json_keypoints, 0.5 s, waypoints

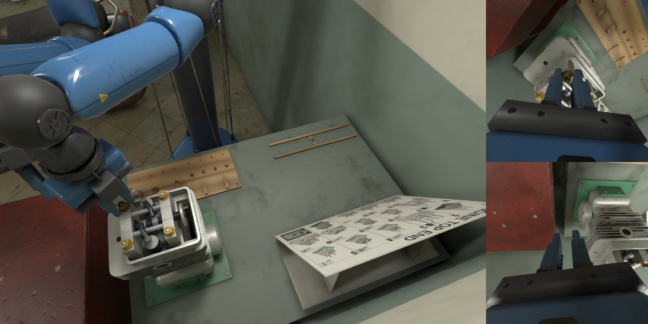R 527 -257 274, 39 16 -91, -39 92 0, 20. L 593 -116 305, 0 0 -100, -74 67 0, 19. Base. Camera 803 72 714, -54 9 -84, 15 99 1
{"right": {"points": [481.0, -277.0, 383.0, 535.2, -275.8, 274.2, 519.7, -239.1, 274.1]}, "left": {"points": [592.8, -115.9, 425.0, 578.4, -103.0, 305.0, 607.4, -129.5, 305.1]}, "base": [0.0, 0.0, 0.000]}

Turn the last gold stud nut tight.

{"right": {"points": [480.4, -276.2, 383.5, 534.7, -275.0, 274.6, 519.2, -238.3, 274.6]}, "left": {"points": [592.8, -116.2, 424.4, 573.5, -118.9, 304.4, 612.5, -114.2, 304.4]}, "base": [-0.6, 0.5, 0.000]}
